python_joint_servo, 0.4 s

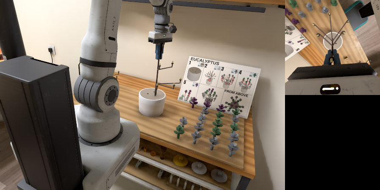R joints 5 9 112 -1 59 -65, 495 -37 1191, 0 -1 -100, -87 50 0, 6. Torso joints 613. Base. Camera -368 -353 1466, 80 36 -48, 44 -90 5
arm.servo_j([0.082, 0.158, 1.953, -0.010, 1.033, -1.127])
arm.gripper.move(0.006)
torso.move(0.613)
base.move(0.000, 0.000, 0.000)

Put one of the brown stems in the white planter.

arm.servo_j([0.082, 0.171, 1.970, -0.011, 1.005, -1.127])
arm.gripper.move(0.000)
